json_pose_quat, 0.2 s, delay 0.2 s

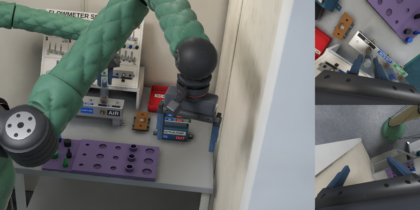R 80 -649 565, 0 0 -100, 0 100 0, 110. L 831 -164 195, 1 0 -100, -64 77 0, 33. Base. Camera -871 -811 1272, 82 20 -54, 28 -96 7
{"right": {"position": [0.080, -0.649, 0.565], "rotation": [0.001, 0.000, -1.000, -0.001], "gripper": 0.110}, "left": {"position": [0.831, -0.164, 0.195], "rotation": [0.003, -0.338, 0.941, -0.001], "gripper": 0.033}, "base": [0.000, 0.000, 0.000]}

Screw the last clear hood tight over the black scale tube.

{"left": {"position": [0.830, -0.165, 0.194], "rotation": [-0.002, 0.100, 0.995, -0.004], "gripper": 0.027}}
